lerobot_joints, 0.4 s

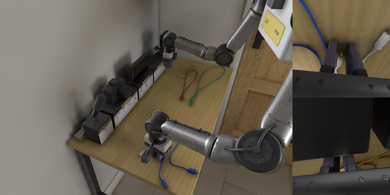R joints 16 7 11 87 4 -103 6, 486 -348 833, 0 0 -100, -29 -96 0, 10. L joints 28 42 -51 85 50 -77 93, 470 323 795, -1 0 -100, 87 -48 -1, 21. Torso joints 532. Base. Camera 413 824 1493, 15 -77 -62, -98 -18 -2
{"right_j1.pos": 15.7, "right_j2.pos": 6.6, "right_j3.pos": 10.6, "right_j4.pos": 86.9, "right_j5.pos": 3.6, "right_j6.pos": -103.4, "right_j7.pos": 5.8, "right_grip.pos": 11, "left_j1.pos": 28.1, "left_j2.pos": 42.5, "left_j3.pos": -51.3, "left_j4.pos": 85.3, "left_j5.pos": 49.6, "left_j6.pos": -77.4, "left_j7.pos": 93.1, "left_grip.pos": 22, "t1.pos": 531.8, "forward.pos": 0.0, "left.pos": 0.0, "turn_left.pos": 0.0}

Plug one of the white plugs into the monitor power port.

{"right_j1.pos": 18.1, "right_j2.pos": 7.2, "right_j3.pos": 10.5, "right_j4.pos": 84.6, "right_j5.pos": 3.6, "right_j6.pos": -101.8, "right_j7.pos": 5.5, "right_grip.pos": 0, "left_j1.pos": 28.4, "left_j2.pos": 42.1, "left_j3.pos": -51.3, "left_j4.pos": 85.0, "left_j5.pos": 49.5, "left_j6.pos": -77.3, "left_j7.pos": 93.1, "left_grip.pos": 22, "t1.pos": 531.6, "forward.pos": 0.1, "left.pos": 0.0, "turn_left.pos": 0.0}
